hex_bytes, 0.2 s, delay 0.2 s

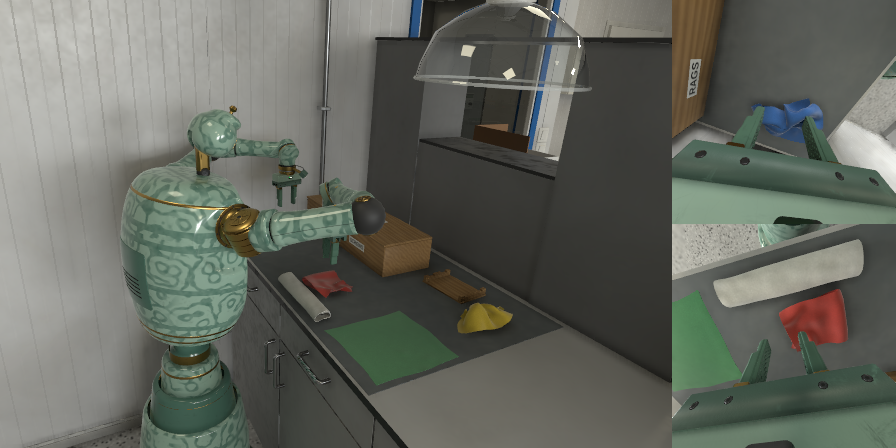R 10 602 1342, -1 100 -1, -48 0 88, 39. L -170 576 1803, 0 100 1, -75 1 -66, 54. Base. Camera 1644, 2 34 94, 100 -5 0

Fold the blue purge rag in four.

800800800800800800A467E384187480080768F941800800800
